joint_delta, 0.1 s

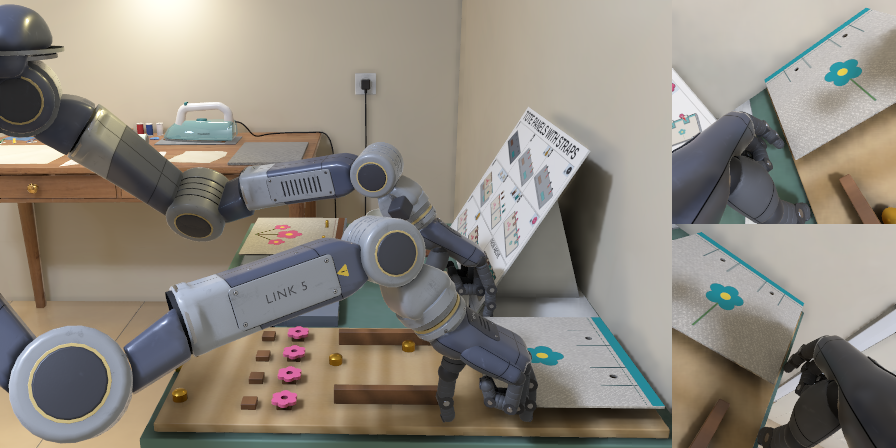R joints 6 56 -40 54 20 -64 30, 696 -73 38, 2 11 -99, 100 -1 2, 47, tips 15 4 124, 15 89 126, 6 44 74, -10 40 66, -21 39 59. L joints 20 55 -42 58 29 -63 17, 696 184 40, 2 -10 -99, -100 0 -2, 47, tips 15 -4 125, 15 -89 125, 7 -44 74, -9 -41 66, -21 -39 59. Torso joints 532. Base. Camera 561 -758 473, -4 95 -30, 100 4 -1

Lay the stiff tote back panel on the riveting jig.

R494499499495497505505501t500500500i500499500r500500500l500500500 L498499494498499505507499t500500500i500501500m500500499r500500500l500500500 B500500500
